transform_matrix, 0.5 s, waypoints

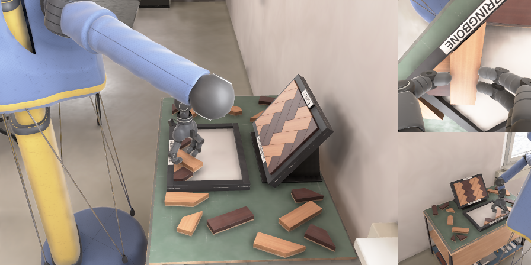R 426 -299 79, 0 0 -100, 90 44 0, 45, tips 0 -35 159, 15 33 160, -15 33 161. Base. Camera 20 -1576 1094, 28 78 -55, 94 -34 0
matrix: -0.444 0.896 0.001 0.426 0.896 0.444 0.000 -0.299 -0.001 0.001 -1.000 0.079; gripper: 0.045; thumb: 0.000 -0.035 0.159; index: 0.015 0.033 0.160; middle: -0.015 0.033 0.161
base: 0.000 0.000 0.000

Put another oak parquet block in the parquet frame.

matrix: -0.444 0.896 0.002 0.425 0.896 0.444 0.000 -0.297 -0.001 0.002 -1.000 0.067; gripper: 0.030; thumb: 0.000 -0.023 0.153; index: 0.015 0.024 0.157; middle: -0.015 0.024 0.157
